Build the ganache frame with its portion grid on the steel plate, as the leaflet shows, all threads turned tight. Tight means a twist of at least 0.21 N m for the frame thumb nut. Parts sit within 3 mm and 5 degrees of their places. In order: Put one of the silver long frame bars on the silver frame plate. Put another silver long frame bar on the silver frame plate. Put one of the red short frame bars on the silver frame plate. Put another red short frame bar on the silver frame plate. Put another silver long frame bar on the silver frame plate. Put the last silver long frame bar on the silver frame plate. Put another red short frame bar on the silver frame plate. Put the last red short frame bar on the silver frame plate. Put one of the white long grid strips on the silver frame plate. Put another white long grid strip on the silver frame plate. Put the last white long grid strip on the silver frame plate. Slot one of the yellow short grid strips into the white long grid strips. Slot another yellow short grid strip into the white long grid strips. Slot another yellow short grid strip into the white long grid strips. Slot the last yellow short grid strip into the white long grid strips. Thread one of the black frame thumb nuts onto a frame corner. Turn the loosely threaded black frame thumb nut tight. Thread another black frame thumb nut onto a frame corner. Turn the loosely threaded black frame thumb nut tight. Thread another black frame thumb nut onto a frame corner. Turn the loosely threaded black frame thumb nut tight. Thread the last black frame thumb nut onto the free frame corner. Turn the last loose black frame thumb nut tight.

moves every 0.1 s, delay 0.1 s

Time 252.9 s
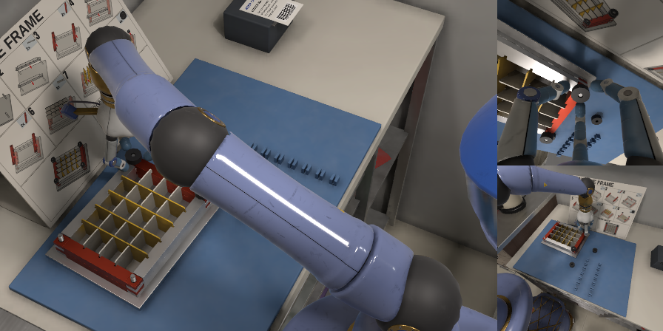C550 R443758466500600501540499592037t500474646i523513647m477514646e480673397

R500499500499441499500
R500499500500442500500
R501500500500441500500e507493506
R501500500500441500500
R500500500499441500500
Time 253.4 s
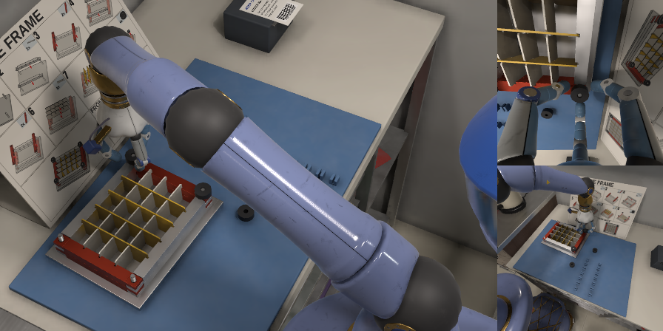C550 R443758466499600501438499578037t500474646i523513647m477514646e484669401

R500499500499442500500
R501499500500441500500
R501500500500441500500
R500500501500442500500e507498508
R500500501500442500500
